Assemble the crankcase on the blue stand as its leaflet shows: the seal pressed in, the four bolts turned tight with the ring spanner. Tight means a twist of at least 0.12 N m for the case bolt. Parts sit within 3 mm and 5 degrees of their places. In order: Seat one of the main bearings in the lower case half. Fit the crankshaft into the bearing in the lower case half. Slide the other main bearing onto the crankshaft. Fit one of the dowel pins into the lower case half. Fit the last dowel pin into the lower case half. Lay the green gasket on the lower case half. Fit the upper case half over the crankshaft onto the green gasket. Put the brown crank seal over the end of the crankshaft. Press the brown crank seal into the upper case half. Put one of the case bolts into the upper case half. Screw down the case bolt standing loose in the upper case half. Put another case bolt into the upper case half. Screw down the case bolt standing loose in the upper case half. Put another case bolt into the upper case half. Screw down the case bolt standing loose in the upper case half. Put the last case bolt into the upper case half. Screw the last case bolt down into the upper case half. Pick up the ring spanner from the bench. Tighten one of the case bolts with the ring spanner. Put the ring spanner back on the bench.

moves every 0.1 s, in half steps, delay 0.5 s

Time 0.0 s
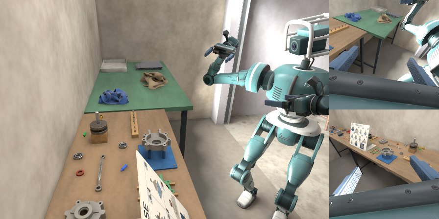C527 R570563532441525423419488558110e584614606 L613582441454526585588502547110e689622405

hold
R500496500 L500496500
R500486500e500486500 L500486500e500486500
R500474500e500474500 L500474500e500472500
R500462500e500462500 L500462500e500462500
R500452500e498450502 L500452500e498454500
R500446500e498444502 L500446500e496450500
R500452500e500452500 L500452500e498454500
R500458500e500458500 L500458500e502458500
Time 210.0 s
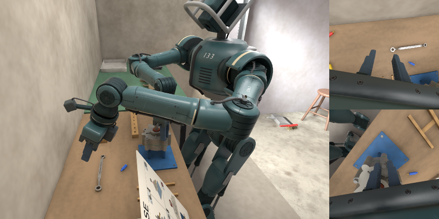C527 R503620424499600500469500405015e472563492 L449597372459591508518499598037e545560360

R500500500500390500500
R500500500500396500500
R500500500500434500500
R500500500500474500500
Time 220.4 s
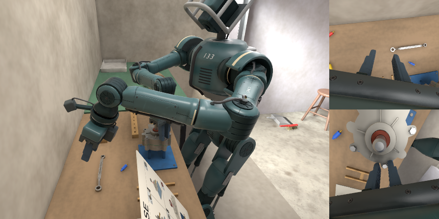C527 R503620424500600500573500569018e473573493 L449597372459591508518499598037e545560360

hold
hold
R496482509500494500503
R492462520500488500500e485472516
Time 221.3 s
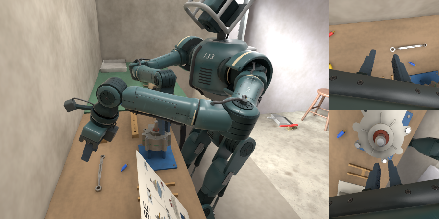C527 R503612425500600500571500570021e472569493 L449597372459591508518499598037e545560360

R462520584502464501500
R464522585501464498500
R464522585501464498500
R461522586500464500500
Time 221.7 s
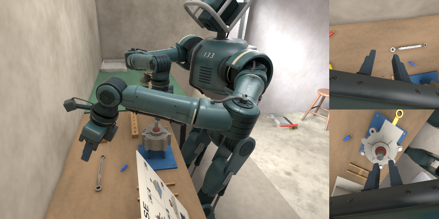C527 R498603436500600499559501581021e465559504 L449597372459591508518499598037e545560360

R461524586502464501500
R463526586502464501500
R464526585502464501500
R462528584500464500500
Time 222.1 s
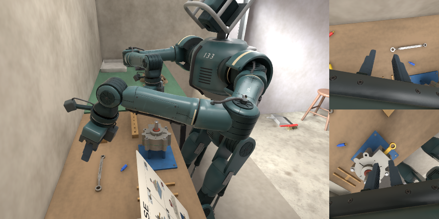C527 R490607454500600499535500594021e459562523 L449597372459591508518499598037e545560360

R462532584500464500500
R462534584500464500500
R462532584500462500500
R464532585500462500500
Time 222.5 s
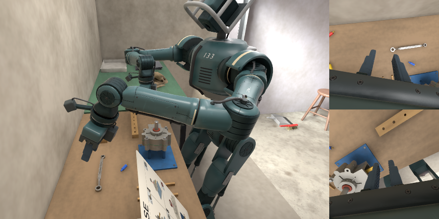C527 R482612473500600500509500600021e459565544 L449597372459591508518499598037e545560360

R464534585500464500500
R464534585502464501500
R462532584501464503500
R462534584500464500500
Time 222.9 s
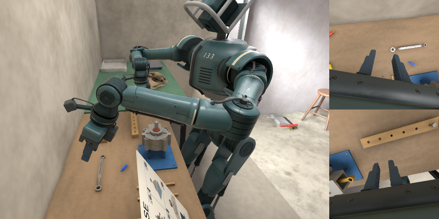C527 R474618491500600500483500599021e465567565 L449597372459591508518499598037e545560360

R464536578500468500500
R476534555500476500500
R487528527500486500500
R494516509
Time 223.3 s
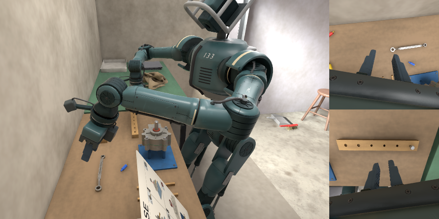C527 R466625509500600500457500591021e475567583 L449597372459591508518499598037e545560360

R499506502
hold
R500500500
R500502500500498500500
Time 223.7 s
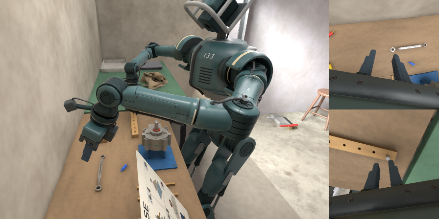C527 R459632524500600500438500579021e485565594 L449597372459591508518499598037e545560360

R500514500500496500500
R500526500500494500500
R498528499
R498524499
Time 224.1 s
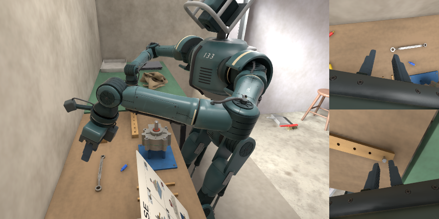C527 R459635525500600500437500577021e485566594 L449597372459591508518499598037e545560360

R500514500
hold
R500500500
R500500500499500502480
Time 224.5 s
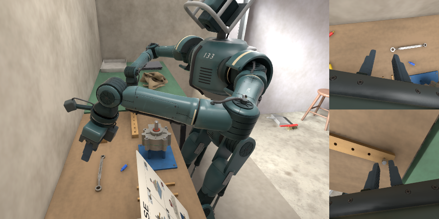C527 R459638525500600500434500575021e485566594 L449597372459591508518499598037e545560360

hold
hold
hold
hold
hold
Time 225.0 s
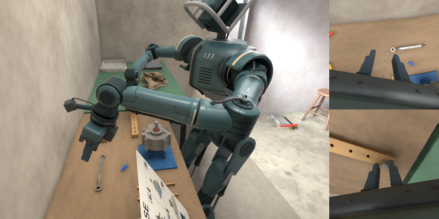C527 R459641525500600500434500575021e485567593 L449597372459591508518499598037e545560360

R500474500
R501450498500496500500
R506434481500474500500
R511436461501450498500
R515450446501428498500
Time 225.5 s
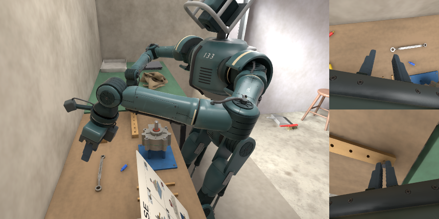C527 R459641525500600500434500575009e485567594 L449597372459591508518499598037e545560360

R518468438500416500500e458498455
R518476434500410500500e455496452
R518478434500410500500
R517478436500410500500
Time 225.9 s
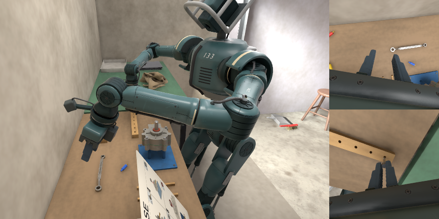C527 R459632524499600500429500570009e485565594 L449597372459591508518499598037e545560360

R520478435498410499500
R521478433498410499500
R519478430498410499500
R519478432500410500500e466486430
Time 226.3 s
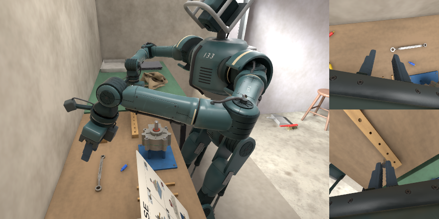C527 R462624511500600500402500520009e476565585 L449597372459591508518500598037e545560360

R518476434500410500500
R518476434498410499500
R520478435498410499500
R520478435500410500500
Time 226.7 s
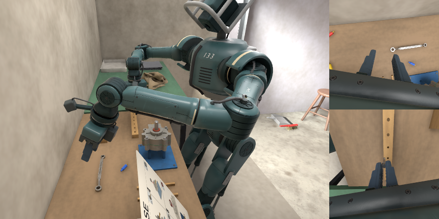C527 R467619497500600500410500455009e468565573 L449597372459591508518500598037e545560360

R521478433500410500500
R519476432498410499500
R518478434498410499500
R520478435498408499500
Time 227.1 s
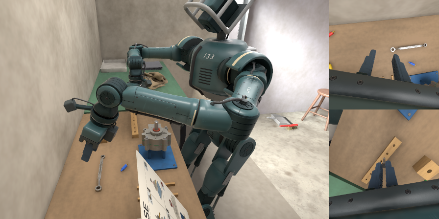C527 R470614483500600500456500410009e462563558 L449597372459591508518499598037e545560360

R520478435497408501500
R519478432497410501500
R520482428500410500500
R519494432500410500500
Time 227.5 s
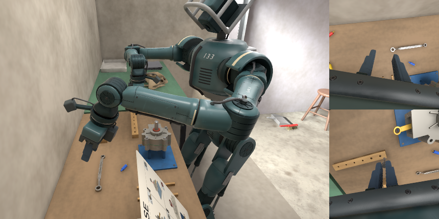C527 R475609469500600500520500402009e459561542 L449597372459591508518499598037e545560360

R518510440498414499500
R512524460497438501500
R507530477499464502500
R501522492500484500500
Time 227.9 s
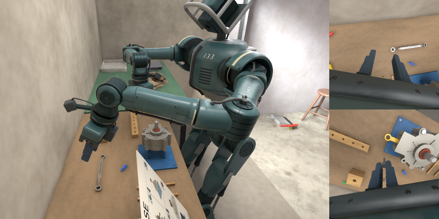C527 R479605455500600499577499436009e459559527 L449597372459591508518500598037e545560360

hold
R500500500
hold
hold
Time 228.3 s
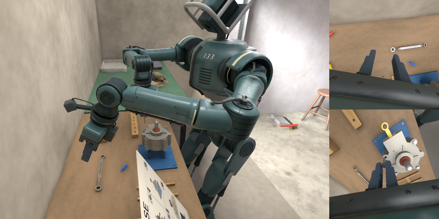C527 R482606443500600500599500488009e461559515 L449597372459591508518499598037e545560360

hold
R500508500
R500514500
R500520500
R500518500
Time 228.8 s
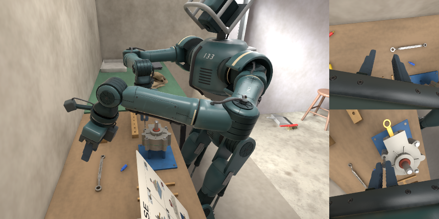C527 R482609442500600500600500495009e462560514 L449597372459591508518499598037e545560360

R500512500
hold
hold
hold
R500516500
